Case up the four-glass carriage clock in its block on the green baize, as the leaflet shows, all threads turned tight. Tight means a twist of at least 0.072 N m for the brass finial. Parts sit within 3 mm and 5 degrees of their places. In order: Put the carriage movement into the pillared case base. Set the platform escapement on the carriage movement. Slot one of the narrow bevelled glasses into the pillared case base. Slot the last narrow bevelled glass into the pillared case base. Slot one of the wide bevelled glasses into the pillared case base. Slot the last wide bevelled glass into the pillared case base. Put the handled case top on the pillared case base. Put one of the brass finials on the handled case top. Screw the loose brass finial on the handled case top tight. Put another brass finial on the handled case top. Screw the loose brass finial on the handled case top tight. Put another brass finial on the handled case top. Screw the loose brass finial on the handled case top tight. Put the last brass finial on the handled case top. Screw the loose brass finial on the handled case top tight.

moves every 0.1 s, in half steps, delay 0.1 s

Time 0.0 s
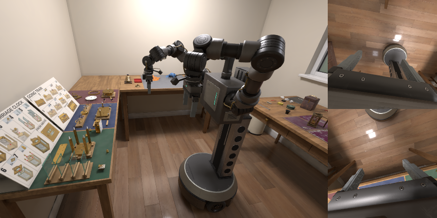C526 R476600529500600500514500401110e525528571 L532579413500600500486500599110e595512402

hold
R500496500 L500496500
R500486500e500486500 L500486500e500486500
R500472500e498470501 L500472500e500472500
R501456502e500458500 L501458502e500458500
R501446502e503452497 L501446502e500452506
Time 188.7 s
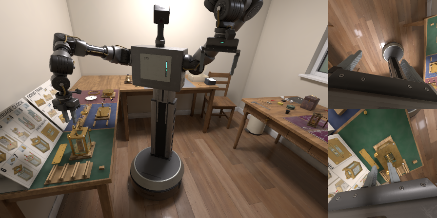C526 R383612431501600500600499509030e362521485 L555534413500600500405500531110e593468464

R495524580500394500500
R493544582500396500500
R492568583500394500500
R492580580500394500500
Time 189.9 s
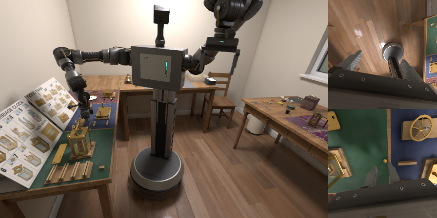C526 R380649474500600500458500591030e344544508 L555534413500600500405500531110e593468464

R501514507500490500500
hold
hold
hold
hold
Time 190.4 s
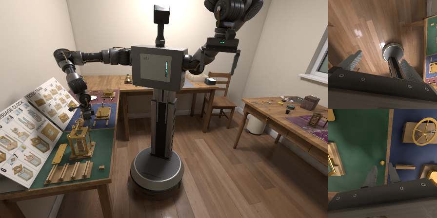C526 R380651474500600500454500589030e344546509 L555534413500600500405500531110e593468464

hold
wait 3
R500512500e500518503
R500526500e498534507
R498536501
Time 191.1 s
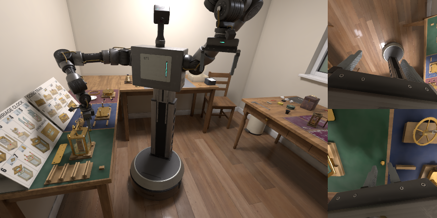C526 R380652474500600500454500589030e344547509 L555534413500600500405500531110e593468464

R499536498
R500530500
R500520500
R501510502
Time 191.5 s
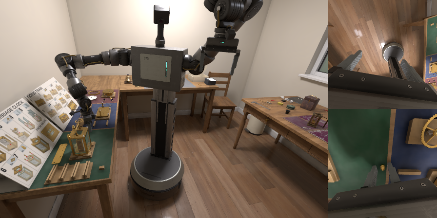C526 R380659474500600500454500589030e344553509 L555534413500600500405500531110e593468464

hold
R500500500
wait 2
R500500500498502501496
hold
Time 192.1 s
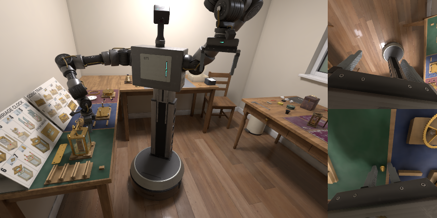C526 R380659474500600500454500589030e344553509 L555534413500600500405500531110e593468464

R501500502500500500500
R500500500502500499496
R500500500
R500500500500500500496
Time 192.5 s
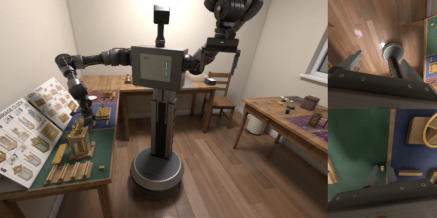C526 R380659474500600500454500589022e344554509 L555534413500600500405500531110e593468464

hold
R500500500500500500496
hold
R500498500500500500496
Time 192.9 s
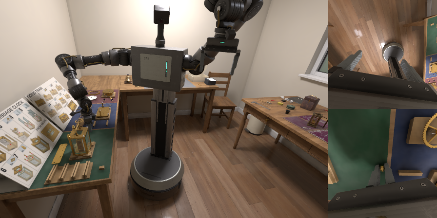C526 R380659474500600500454500589014e344554509 L555534413500600500405500531110e593468464

hold
R500500500500500500496
hold
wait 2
R500476500
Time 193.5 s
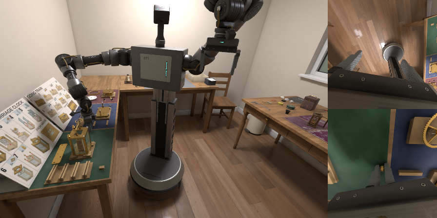C526 R380659474500600500454500589013e344554509 L555534413500600500405500531110e593468464

R500452500500496500500
R503436495498484501500
R507438486500470500500
R514436473500444500500e511454475
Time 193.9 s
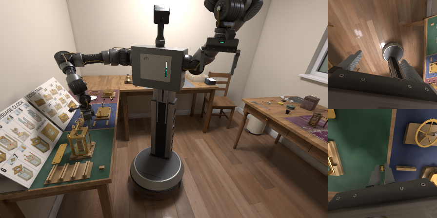C526 R380650474500600499448500586013e343549510 L555534413500600500405500531110e593468464

R517436462501422502500
R521434456501408502500
R522434455500404500500
R522432455500402500500
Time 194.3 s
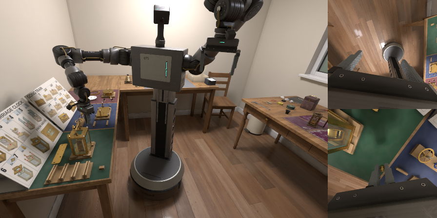C526 R383637466500600500412500547013e345540505 L555534413500600500405500531110e593468464

R522434455500402500500e526448465
R521434453501400502500e527446464
R522434452500400500500e530448467
R522434452500400500500e531446471
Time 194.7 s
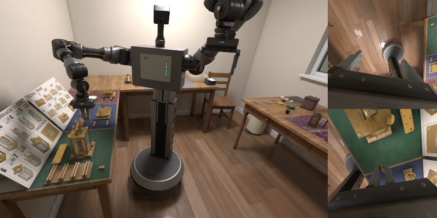C526 R388624457500600500402500481013e350530498 L555534413500600500405500531110e593468464

R522434455500400500500e532450473
R522434455500400500500e533448474
R522438455500402500500e533454474
R521460456500406500500e534468472
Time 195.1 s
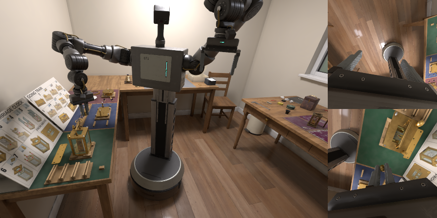C526 R392610447500600500442500418013e358518492 L555534413500600500405500531110e593468464

R519480458500410500500e532480470
R516496463500422500500
R514502470500434500500
R510514478500450500500
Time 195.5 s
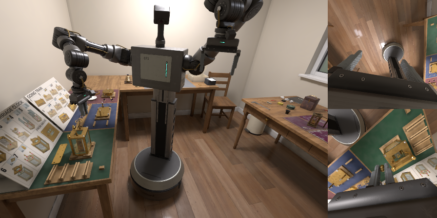C526 R395607440500600500488500401013e362515487 L555534413500600500405500531110e593468464

R508524485500466500500
R504538492498482501500
R500544497
R498540501
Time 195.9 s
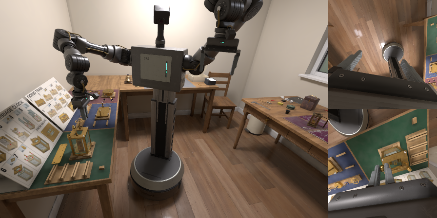C526 R397614437500600500510500401013e365519482 L555534413500600500405500531110e593468464

R500528500
R500514500
hold
hold
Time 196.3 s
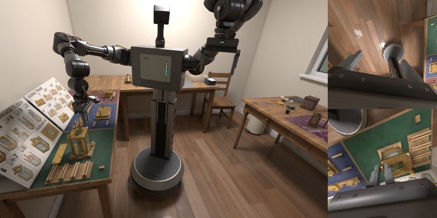C526 R397618437500600500510500400013e365521482 L555534413500600500405500531110e593468464

hold
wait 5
R500502500502492499500
R500506500502484499500
R500508500502478499500
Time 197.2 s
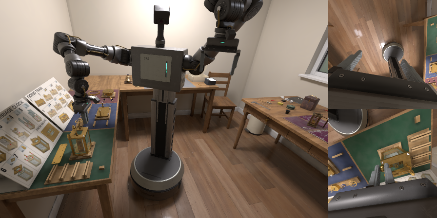C526 R397618437500600500513500401013e365521481 L555534413500600500405500531110e593468464

R500508500500476500500
R500508500499478498500
R498508501499478498500
R498508501500478500500
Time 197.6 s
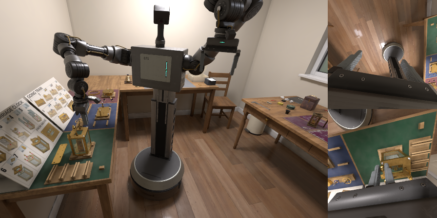C526 R397619437500600500526500404013e365522481 L555534413500600500405500531110e593468464

R498508501500478500500
R500508500500478500500
R500508500502478499500
R500508500502478499500
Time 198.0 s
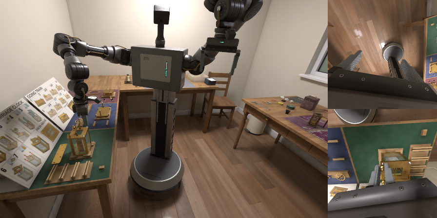C526 R396621437501600500541500409013e365522481 L555534413500600500405500531110e593468464

R500506500500480500500
R500506500500482500500
R500504500500486500500
hold
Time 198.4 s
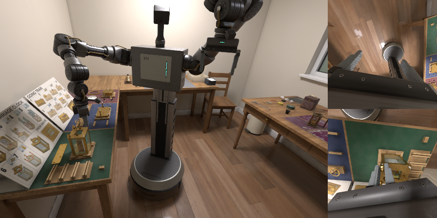C526 R397623437501600501554500416013e365523480 L555534413500600500405500531110e593468464

hold
hold
R500504500
R500508500499498498500
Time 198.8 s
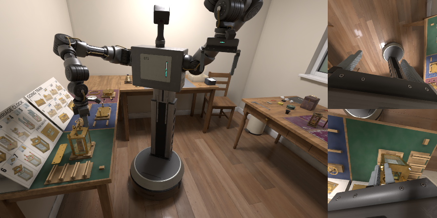C526 R396623437501600501556500417013e366523480 L555534413500600500405500531110e593468464

R500510500
R500510500
R500506500498500501500
hold
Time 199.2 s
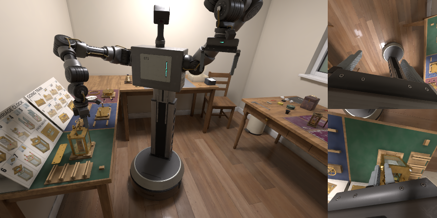C526 R397625437502600501557500418013e365524480 L555534413500600500405500531110e593468464

hold
hold
R500504500502550499490e500502500
R500504500502600499500
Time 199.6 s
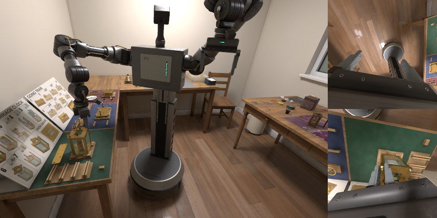C526 R397625437501600500555500417013e365524480 L555534413500600500405500531110e593468464

R500504500503628500500
R500502500503628500500
R500502500503630500500
R500502500501632502500
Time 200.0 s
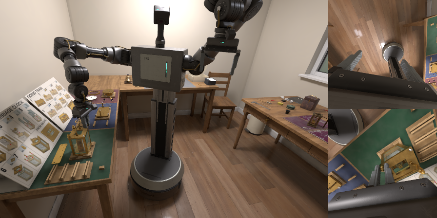C526 R397625437501600501475501403013e364527481 L555534413500600500405500531110e593468464

R500502500501630502500e496516501
R500502500502630499500
R500502500502630499500
R500502500503630500500e497512500
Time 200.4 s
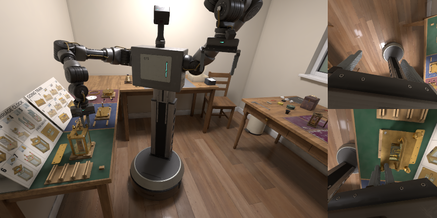C526 R397625437501600500405501469013e362532482 L555534413500600500405500531110e593468464

R500502500503632500500e502498499
R500502500503630500500
R500502500501630502500e502500499
R500502500503630500500e503494497
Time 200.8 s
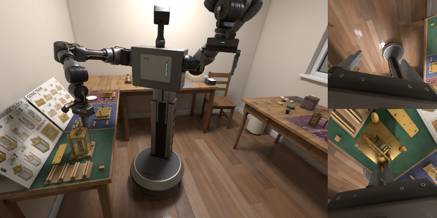C526 R397625437501600500411501545013e362532482 L555534413500600500405500531110e593468464

R500502500502630499500
R500502500502628499500e498506501
R500502500503628500500e503498497
R500502500503630500500
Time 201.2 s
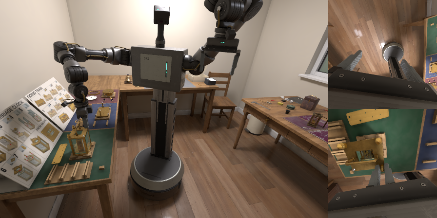C526 R397625437501600500490500599013e362532482 L555534413500600500405500531110e593468464

R500502500503630500500e502500499
R500502500503630500500e503496497
R500502500503630500500
R500502500503630500500e496510501
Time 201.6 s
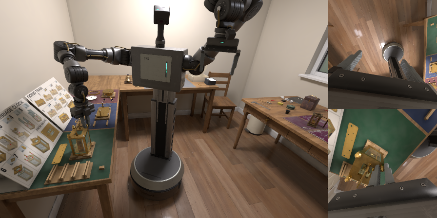C526 R397625437501600500562499578013e362532482 L555534413500600500405500531110e593468464

R500502500502630499500e500500500
R500502500502630499500
R500502500503628500500e500506500
R500502500503622500510
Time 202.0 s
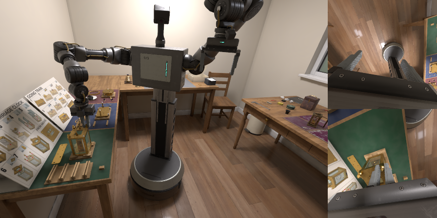C526 R397625437501600500600499500013e362532482 L555534413500600500405500531110e593468464

R500502500502580499506
hold
hold
R501498502500500500500
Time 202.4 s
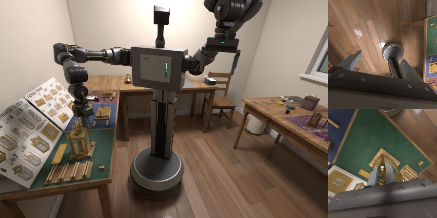C526 R396625437501600500589499455019e361534482 L555534413500600500405500531110e592468464

hold
hold
hold
R500500500500450500500
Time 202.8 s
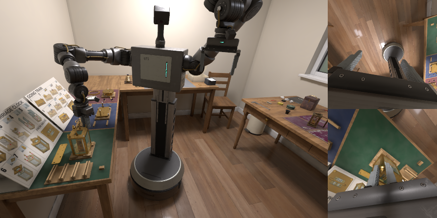C526 R397625437501600500589499455019e361534482 L555534413500600500405500531110e592468464

R500500500500402500500
R500500500497372500500e506478498
R500500500497370500500
R500498500497370500500
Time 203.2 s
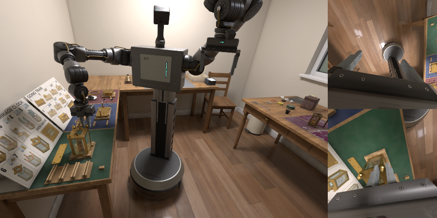C526 R397625437501600500596499529019e362531481 L555534413500600500405500531110e593468464

R501500502498372501500
R500498500497370500500e507480496
R500500500500370500500
R500500500500372500500e509478495
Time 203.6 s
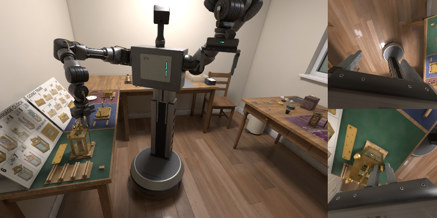C526 R397625437501600500548499588019e363529481 L555534413500600500405500531110e593468464

R500500500497372500500
R500498500497372500500e509478498
R500500500497370500500
R500500500497372500500e503494500
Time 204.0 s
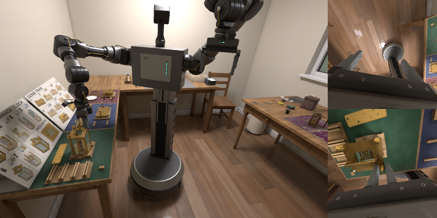C526 R397625437501600500453500588019e366524480 L555534413500600500405500531110e593468464

R498500501499370498500
R498500501498370501500e498502501
R500498500498370501500
R501500502497370500500
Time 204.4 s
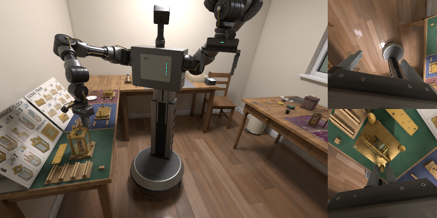C526 R397625437501600500404501529019e366524480 L555534413500600500405500531110e593468464

R500498500499372498500e497502503
R500500500499370498500
R500500500497370500500e497508500
R499500498497372500500
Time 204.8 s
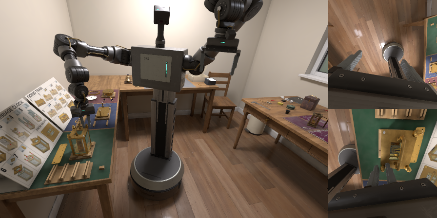C526 R397625437501600501417502444019e366524480 L555534413500600500405500531110e593468464

R500500500497370500500
R500500500498370501500e500502500
R501498502498372501500
R500500500500370500500
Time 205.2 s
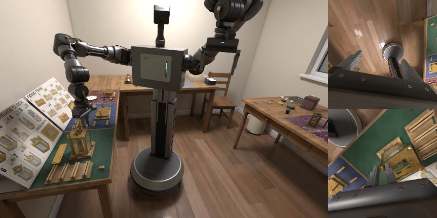C526 R397625437501600500491500400019e366523480 L555534413500600500405500531110e593468464

R500500500499380498481
R500500500499420498500
R500500503500466500500
hold
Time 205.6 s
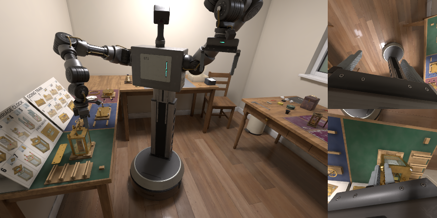C526 R397625437501600500556499417013e367521480 L555534413500600500405500531110e593468464

hold
hold
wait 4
R500498503500550500500
R500500503500598500500
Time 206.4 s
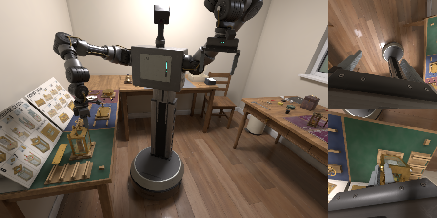C526 R397625437501600500555500416013e367521480 L555534413500600500405500531110e593468464

R500500503503626500500
R500498503503630500500
R500500503503630500500
R500500503503630500500e493514504
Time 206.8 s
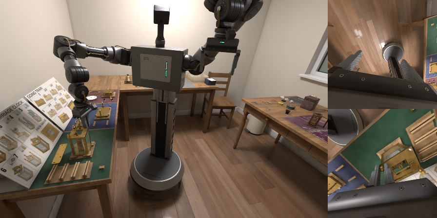C526 R397625437501600500464501407013e364527481 L555534413500600500405500531110e593468464

R500500503503632500500
R500500503503630500500
R500500503503630500500
R500500503502630499500
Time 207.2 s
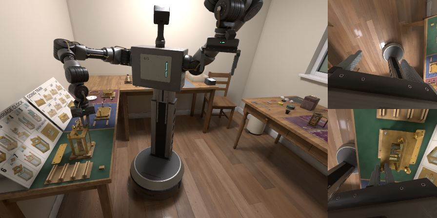C526 R397625437501600500405501470013e363530481 L555534413500600500405500531110e593468464

R500500503502628499500
R500500503503628500500e496510501
R501500502503630500500e503492497
R501500502503630500500
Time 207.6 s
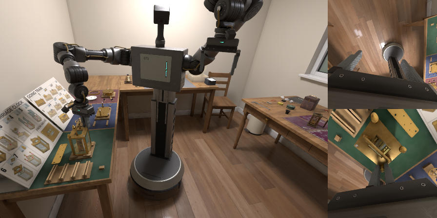C526 R396625437501600500411501545013e362533482 L555534413500600500405500531110e593468464

R501500502503630500500e502502499
R501500502502630499500e500498500
R501500502502630499500
R501500502503630500500e502498499
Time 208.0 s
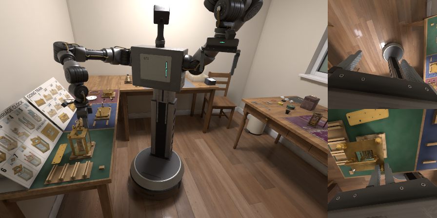C526 R396625437501600500479500598013e362532482 L555534413500600500405500531110e593468464

R501500502503630500500e502494499
R501500502503630500500
R501500502502630499500e500504500
R501500502502630499500e498496501
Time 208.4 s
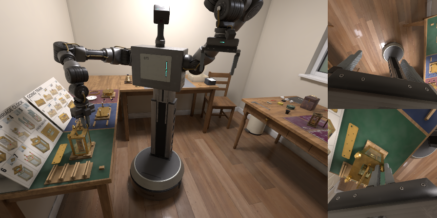C526 R396625437501600500571500571013e362533482 L555534413500600500405500531110e593468464

R501500502502630499500
R501500502502630499500e500506500
R501498502503628497500
R501498502503622497510
